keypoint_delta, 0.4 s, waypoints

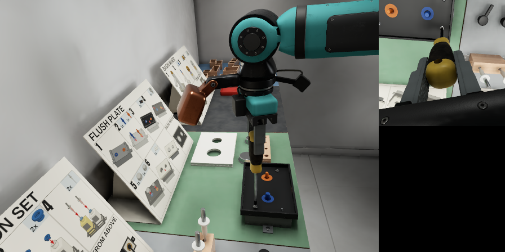R 110 318 513, 0 100 0, 9 0 -100, 31. Camera 552, -5 45 89, 99 10 0

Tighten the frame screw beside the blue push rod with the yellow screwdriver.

R499499502467501465536500531
